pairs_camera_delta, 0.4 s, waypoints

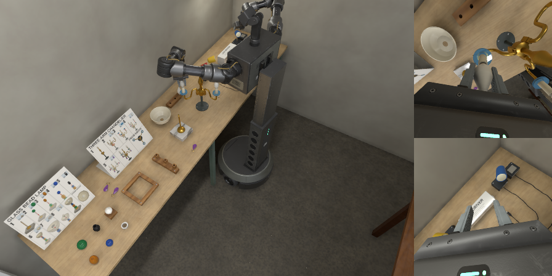R 268 -965 2471, -20 -2 98, 94 -29 19, 46. L -184 -397 2091, 7 58 81, 99 -16 3, 34. Base. Camera 1752, -4 -59 -80

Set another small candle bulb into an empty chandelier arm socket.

R: position x=+0 y=+0 z=+0 | L: position x=+0 y=+0 z=+0 rotation rx=+3.5 ry=+29.5 rz=+41.1 grip=-3 | base forward=+0 left=+0 turn_left=+0.0
